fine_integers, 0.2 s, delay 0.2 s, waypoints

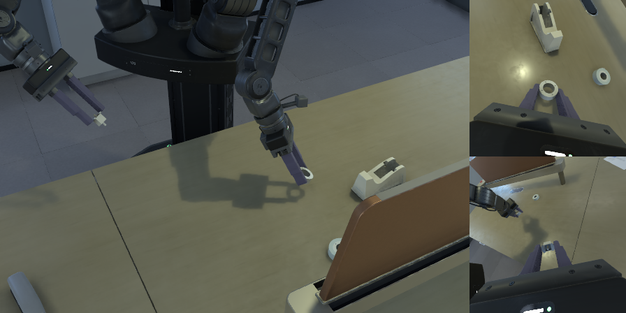R 573 33 232, -1 72 -69, 95 -21 -23, 30. L 427 490 56, 2 50 -86, 98 17 12, 41. Camera 1389 619 920, -73 -23 -65, -31 95 1
57291,3308,23154,-19538,-14232,-5899,3023,42653,48976,5599,-17461,-21435,-5971,4105

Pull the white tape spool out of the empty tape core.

56495,3033,23466,-19071,-15450,-5807,0,39274,53281,4494,-19985,-18049,-6650,3172
